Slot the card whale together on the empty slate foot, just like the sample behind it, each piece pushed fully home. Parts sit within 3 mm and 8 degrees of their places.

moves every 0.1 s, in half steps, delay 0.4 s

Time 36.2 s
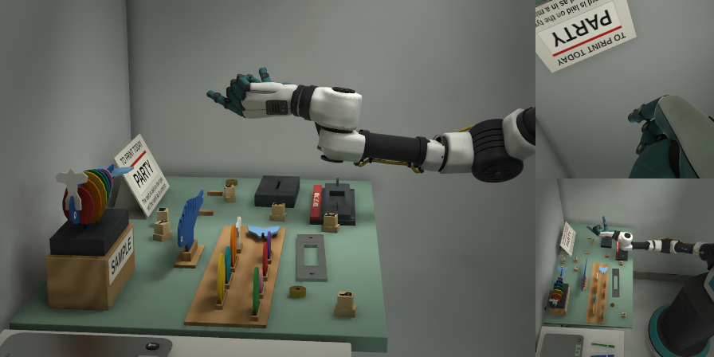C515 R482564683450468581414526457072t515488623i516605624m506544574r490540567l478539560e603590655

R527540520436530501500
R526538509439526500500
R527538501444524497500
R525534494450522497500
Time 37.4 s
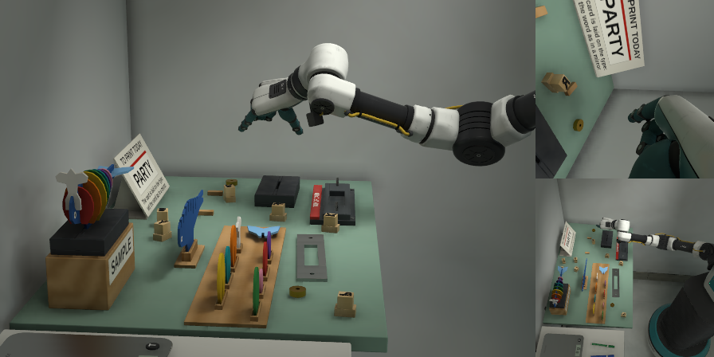C515 R498590697501573568400496506072t515488623i516605624m506544574r490540567l478539560e596582656

R506496496498500499500
R503496499498500499500
hold
hold
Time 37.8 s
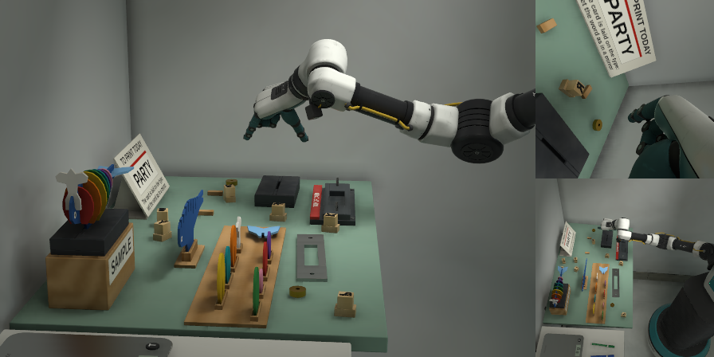C515 R500593695506581558401499512072t515488623i516605624m506544574r490540567l478539560e595581657

hold
hold
hold
R505492498
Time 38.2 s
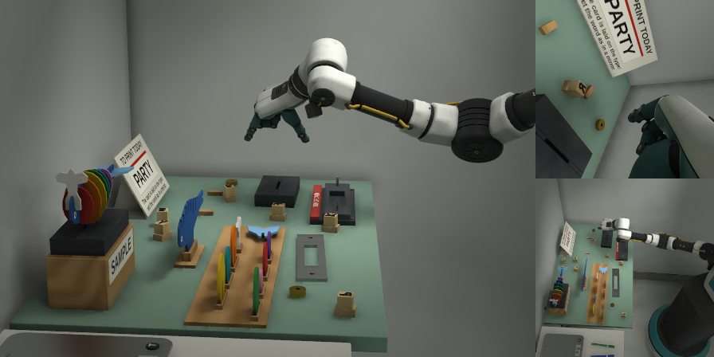C515 R500593695507582557401500512072t515488623i516605624m506544574r490540567l478539560e595581656

R506490496
hold
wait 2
R504518499t500503501i500497501r500500499l501500499
R506542502t500510503i500491503m500500498r500501498l501500498
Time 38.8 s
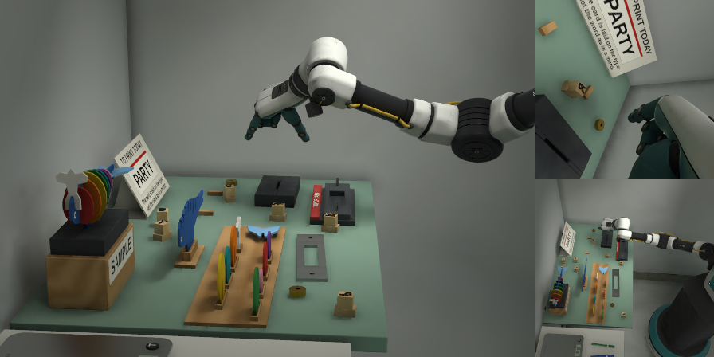C515 R501593694507582557401500512072t515488623i516605624m506544574r490540567l478539560e595581657

R508566503t500504501i500496501m500499500r500500499l500500499
R506570502t500499500i500502500m500500501
R504562499r500500501l500500501
R503544499502500501500
R503522499
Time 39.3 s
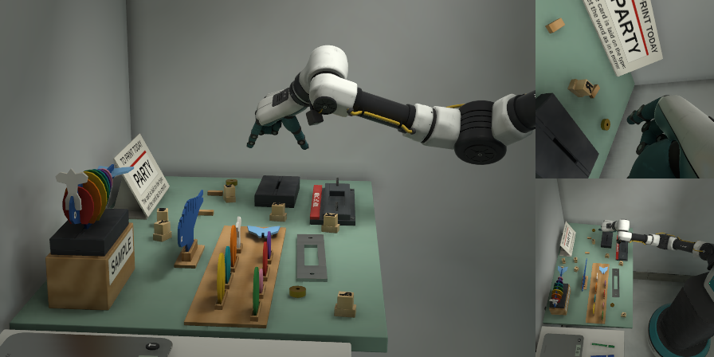C515 R501600695507582557401500512062t515494625i516599626m506544573r490540565l479539559e597583657

hold
hold
hold
R503518497
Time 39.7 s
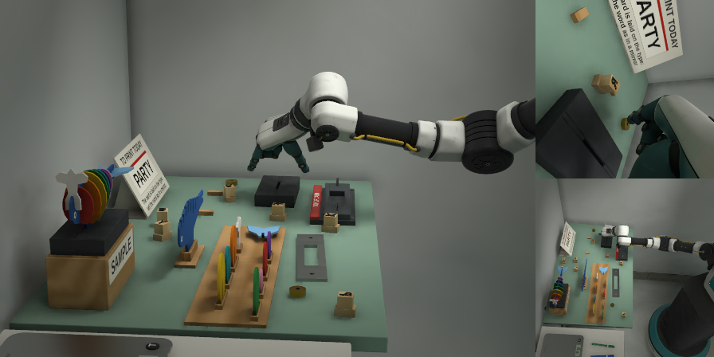C515 R501610695507582557401500512068t515490624i516603625m506544574r490540566l479539560e599587656

R503542497
R503554497
R503542499500500500500
R503524499
hold
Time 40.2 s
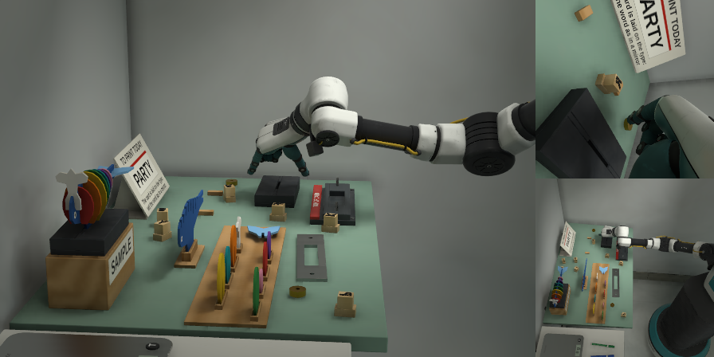C515 R501614695507582557401500512069t515490624i516603625m506544575r490540566l479539560e600589655

hold
Rt500507501i499495501
hold
Rt500507500
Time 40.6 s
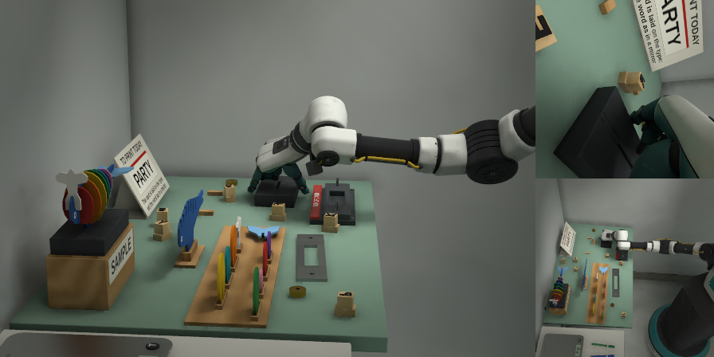C515 R501621695507582557401500512069t515490624i516603625m506544575r490540566l479539560e600591653

Rt500504500i500504499
Rt500504500
Rt500506500
hold
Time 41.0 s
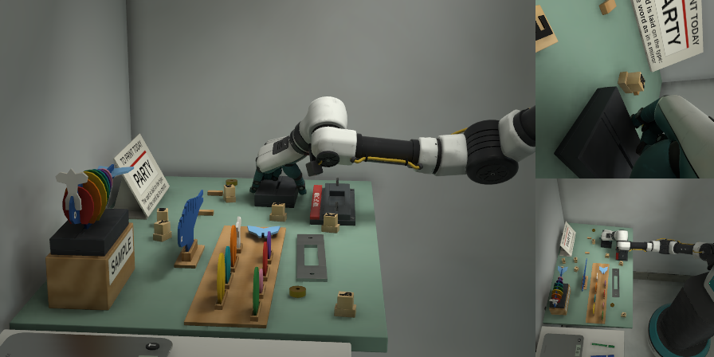C515 R501621695507582557401500512060t515496625i515597626m506544575r490540566l479539560e600591653

Rt500501500i500499500
Rt500515501i500485503m500500498r500500499l500500498
Rt501530499i501469503m500500497r500500497l501500497
Rt502541495i502460500m500500497
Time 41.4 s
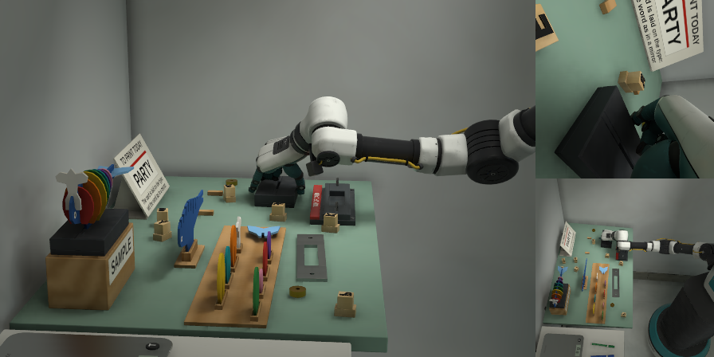C515 R502621695507582557401500512057t516501624i515602625m506544575r490540566l479539560e600591653

Rt502541495m500500497r500500497l501501497
R503496499500500500500t502543493i502465498m500500497r500500497
Rm500500497l501500498
Rm500500497r500500497l500500498
Rt502541494m500500497l500500498
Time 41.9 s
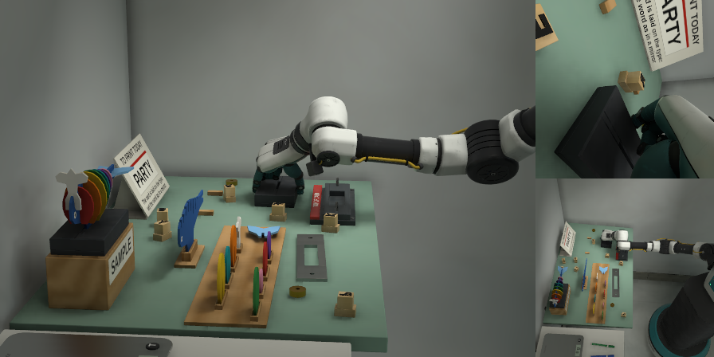C515 R501620695507582557401500512051t516502625i515592627m506544572r490540563l479539557e600591653

hold
Rm500500497r500501497l500501498
R500496489
R493494470m500500497l500501498
R487494451
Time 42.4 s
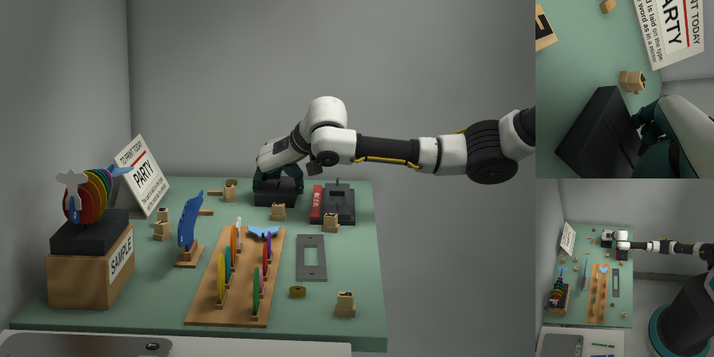C515 R501621695508582557401500513050t515503625i515591627m506544567r490540560l479540554e600591653

R485494440m500501498r500501499l500501499
R487494440
R488494445
R491494459t504541494r499502499
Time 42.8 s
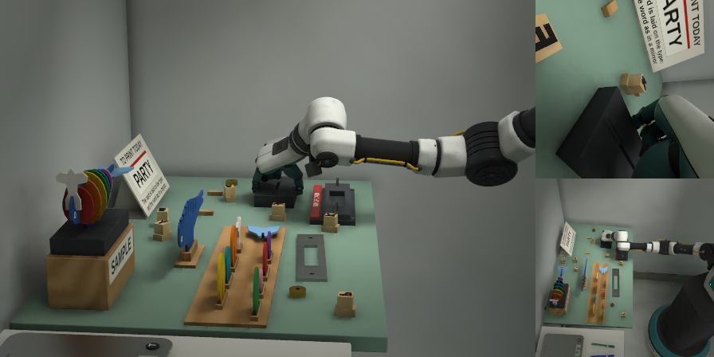C515 R500621691508582557401500513050t514503625i514592627m506544563r490541557l478541552e599592650

R496494475
R500494489t501521499i501482501r500501500
Rt499500500i500499500r501499500
Rt500498500i500502500
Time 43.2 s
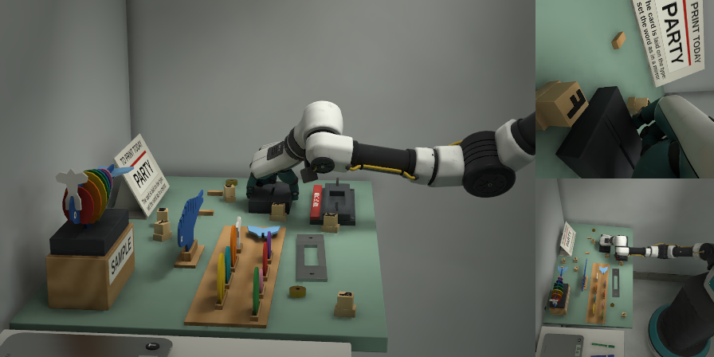C515 R498621683508582557401500513051t514503625i514592627m506545562r490542556l478542551e597595645

Rt500496500i500504500r500499500
Rt500492500i500506499m500499503r500499502l500499501
Rt501492499i501508498m500499506r500499506l501497503
Rt501495499i501509497l500499504
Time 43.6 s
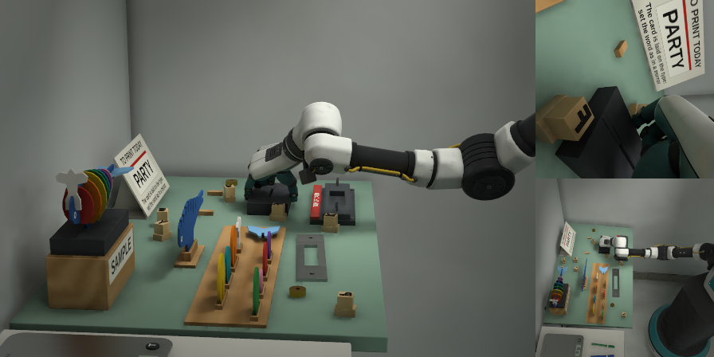C515 R497621681507582557401500512053t514501624i514593627m506545562r490542556l478542551e596595643

Rt501499500i501505499m500500506l500499503
Ri500499500m500500506r499500502l500500502
Rr499500502l500500503
R503480499m500500503
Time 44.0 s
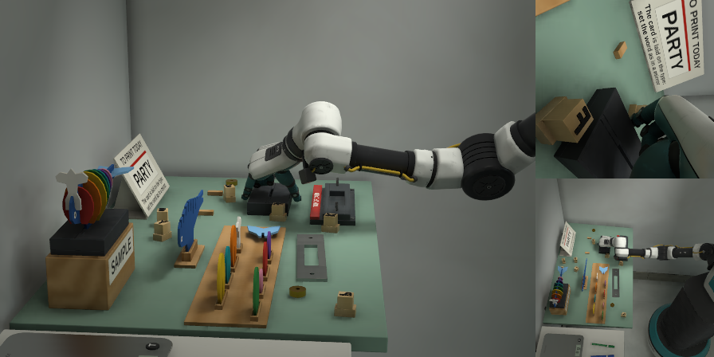C515 R497620681507582557401500512065t514492624i514600625m506544566r491541560l478540553e596595643

R503458499r500500502l500500503
R503442499m500500501r500500502
R503446499l501500501
R503462499r500500502l501500501
